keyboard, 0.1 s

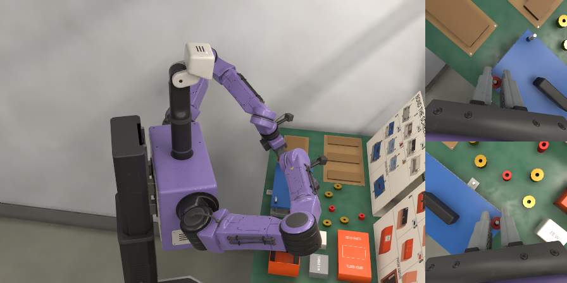R 320 1235 1377, 34 90 27, 62 0 -78, 19. L 254 1236 1598, 39 91 15, 37 0 -93, 18. Base. Camera 1325, 0 59 81, 100 0 0

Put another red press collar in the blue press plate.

R> x18 L> x18
